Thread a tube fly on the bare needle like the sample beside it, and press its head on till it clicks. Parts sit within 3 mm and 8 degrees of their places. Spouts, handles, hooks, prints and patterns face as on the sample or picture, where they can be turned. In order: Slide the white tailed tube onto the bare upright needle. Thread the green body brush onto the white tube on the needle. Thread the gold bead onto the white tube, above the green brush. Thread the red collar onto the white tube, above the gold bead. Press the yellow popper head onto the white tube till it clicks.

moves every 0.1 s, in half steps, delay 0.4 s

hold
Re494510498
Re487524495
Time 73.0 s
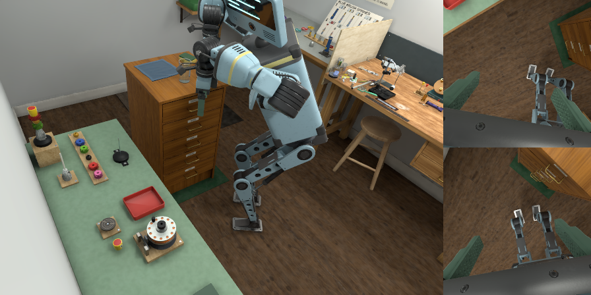C541 R502663573500600500506500600110e506622649 L500662493500600501507500600110e563619449

Re482534491
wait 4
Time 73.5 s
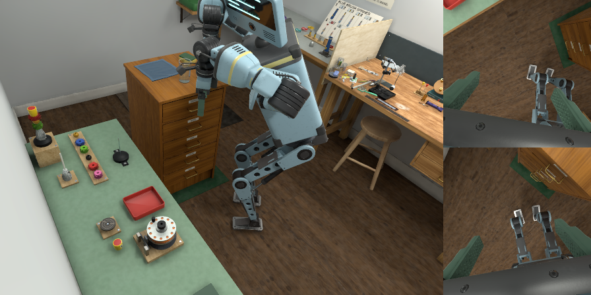C541 R502663573500600500506500600110e505624648 L500662493500600501507500600110e563619449

B502503503
B505506507
B508510512
B512514516
B515518521
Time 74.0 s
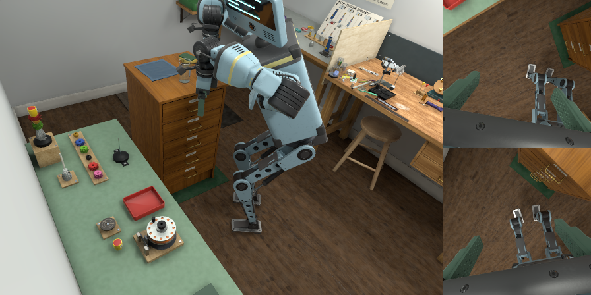C541 R502663573500600500506500600110e504627648 L501662493500600500507500600110e563619449

B517522525
B519525528
B521527531
B523530535
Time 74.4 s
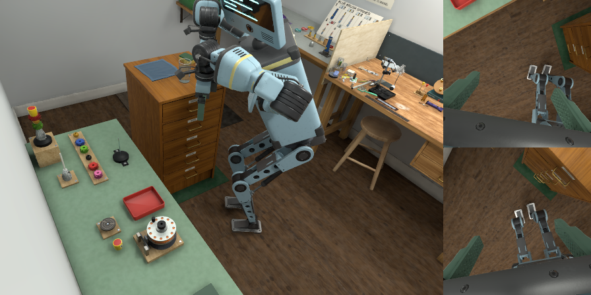C541 R498663565500600500502500600110e498627641 L500662484499600500503500600110e564619444

B525533537
B527535540
B528536542
B529538543
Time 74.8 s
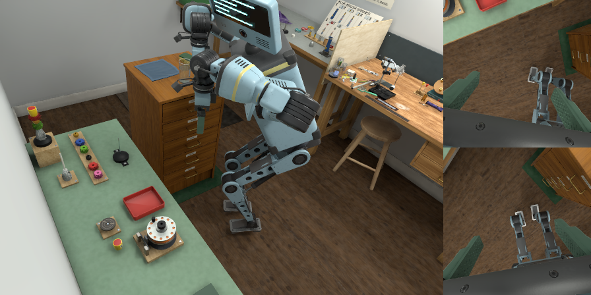C541 R491663545500600500493500600110e484627622 L500662465499600500494500600110e567619432

B529539544
B530539545
B530539545
B530539544
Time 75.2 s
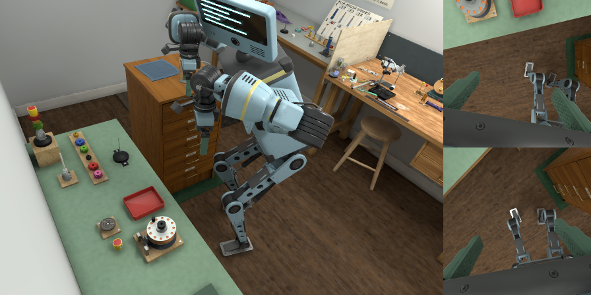C541 R483663518500600500481500598110e468627594 L502662440499600500482500598110e572619415

B529538543
B528537542
B527535540
B525533538
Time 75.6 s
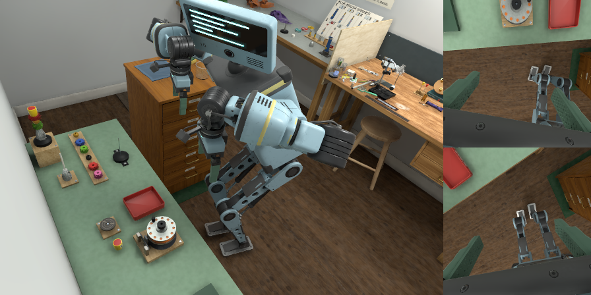C541 R479663486500600500468500595110e453627560 L508662412499600500469499595110e582619397

B524531536
B522529533
B520526529
B518522526
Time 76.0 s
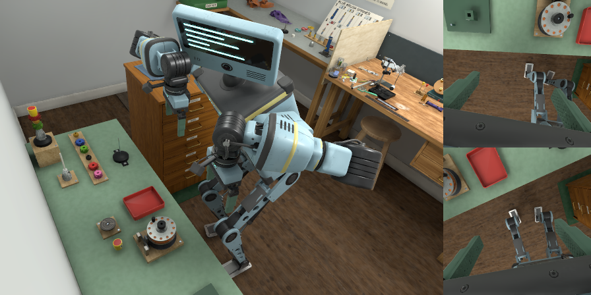C541 R479663457500600501456500590110e444627526 L517662387499600500457499590110e592619381

B515519522
B512515518
B509511513
B506508509
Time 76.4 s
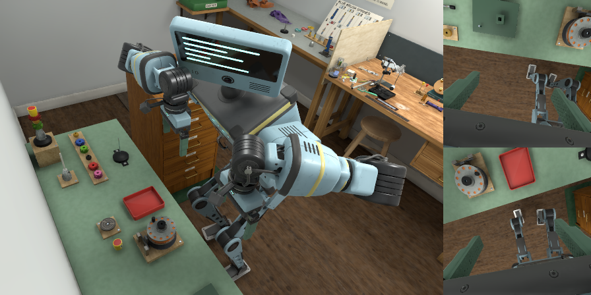C541 R481663434500600501447500585110e440627499 L527662368499600500448499586110e602619370

B503504505
hold
hold
hold
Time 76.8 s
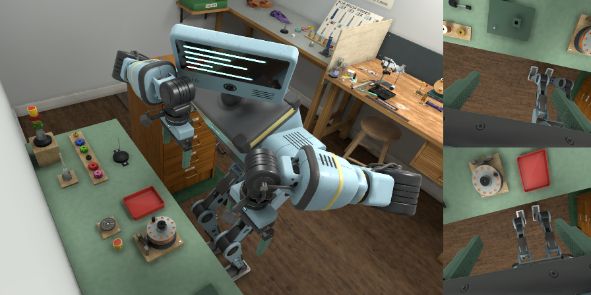C541 R484663423500600501443500582110e439627484 L532662359499600500444499583110e608619364

hold
R497500501500500500460
R482504521500500500460
R461506544500500500460
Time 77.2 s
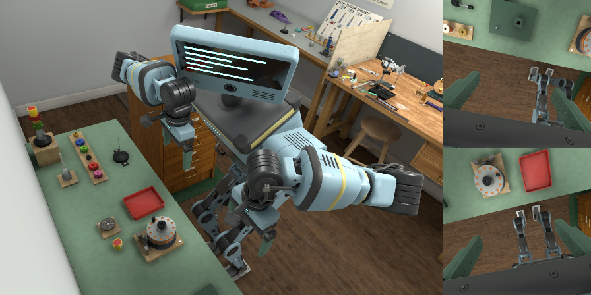C541 R484663423500600500443500582110e438627482 L533662359499600500444500583110e609619363

R441510564500500500460e452512570
R430512577500500500460e453496596
R428512583500500500464e456500606
R428510583e460516602
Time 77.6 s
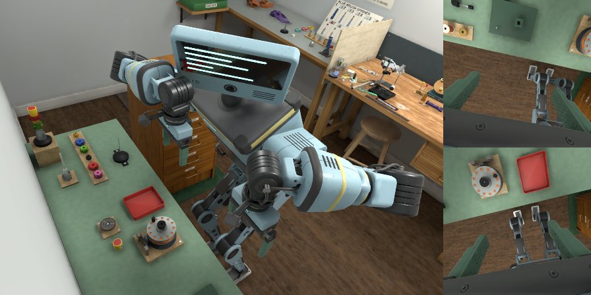C541 R481663426500600500443500582083e437627484 L533662359499600500444499583110e609619363

R428514583e464530597
R426514582e472530598
R426512582e481528602
R429512581e494516608
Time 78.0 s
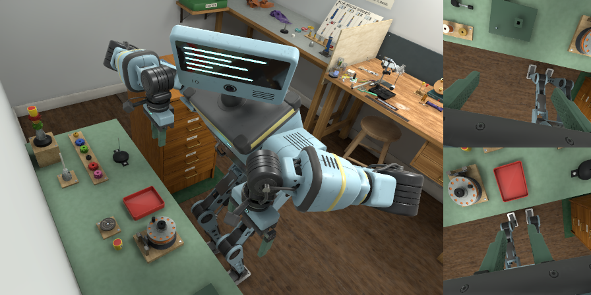C541 R466666442500600500443500582026e427629503 L533662359499600500444499583110e609619363

R429512581e503514607
R428512583e505528599
R426512582e509536594
R427512580e514536586
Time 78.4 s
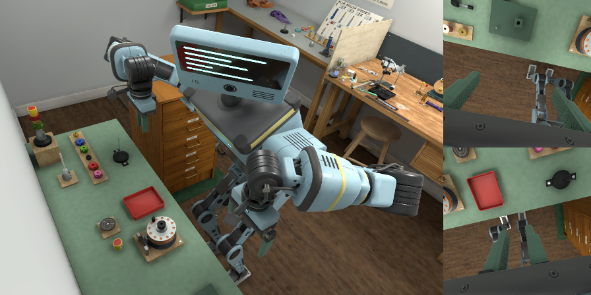C541 R450669461500600500443500582025e420635526 L533662359499600500444499583110e609619363

R436510573e516532574
R450508559e516524557
R472506532
hold
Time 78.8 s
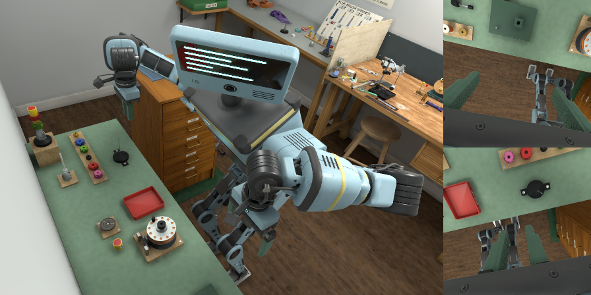C541 R434672479500600500443500582025e422641548 L533662359499600500444499583110e609619363

R498500499
hold
R497500497
R484508486
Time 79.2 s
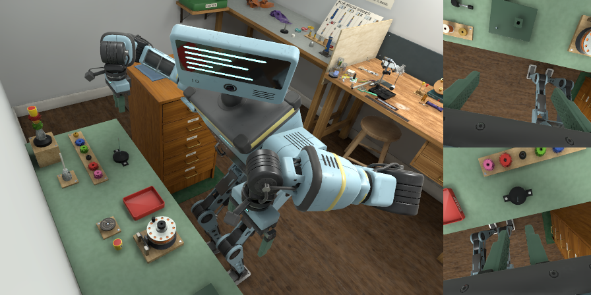C541 R426673489500600500443500582025e425646561 L533662359499600500444500583110e609619363

R466516471
R446522455
R434528447
R431530444e483504452
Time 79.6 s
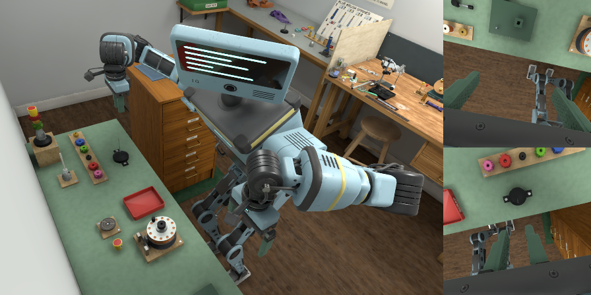C541 R425673488500600500443500582025e425646561 L533662359499600500444500583110e609619363

R431530444e484502448
R431530444499498502500e486502444
R428532445
R428534445
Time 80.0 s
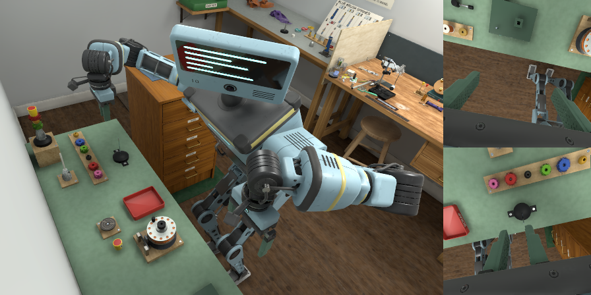C541 R413679479500600500443500582025e421648553 L533662359499600500443500583110e609619363

R431532444
R435532445
R439532451
R450528461
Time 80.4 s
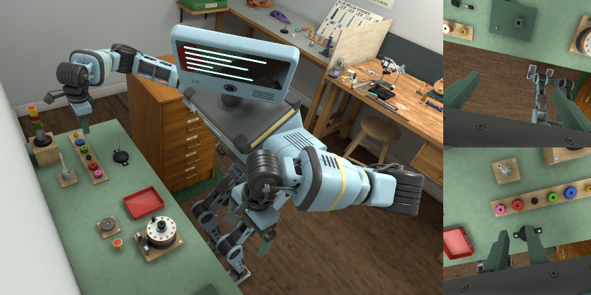C541 R397686467500600500442500581025e418649540 L533662359499600500444500583110e609619363

R464522470
R478510484
hold
hold
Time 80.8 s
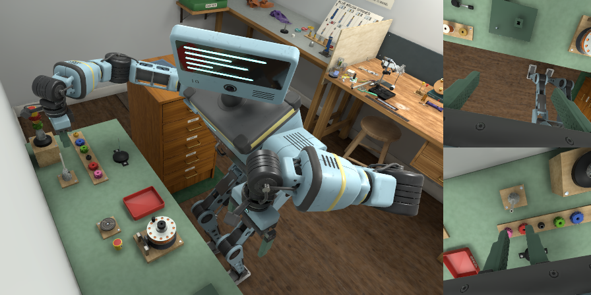C541 R384693455500600500442500581025e416651525 L533662359499600500443500583110e609619363

R500500500
R501502498
R503516497
R503532497
